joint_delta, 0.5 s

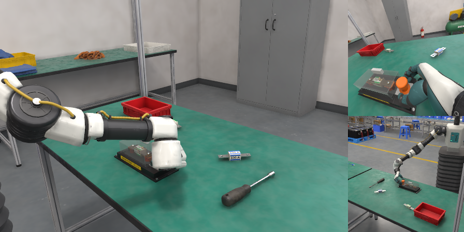R joints 17 44 47 106 -56 -24, 463 -470 48, 20 74 -64, 96 -27 -1, 38, tips 15 20 124, 24 73 125, 6 73 125, -10 40 66, -22 39 60. Torso joints 442. Base. Camera -220 -972 513, 79 51 -35, 53 -85 -4

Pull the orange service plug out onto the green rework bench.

R506499489506496489486t500508500i500490500m500496500r500500500l501499500
